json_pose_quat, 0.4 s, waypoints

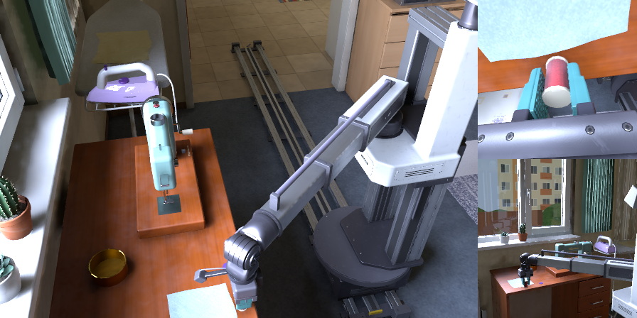R 662 532 37, 0 0 -100, -1 -100 0, 26. Camera 795 1165 1016, -15 -76 -63, -98 21 -1
{"arm": {"position": [0.662, 0.532, 0.037], "rotation": [0.001, -1.000, 0.005, -0.001], "gripper": 0.026}}

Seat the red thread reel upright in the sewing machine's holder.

{"arm": {"position": [0.662, 0.532, 0.129], "gripper": 0.022}}
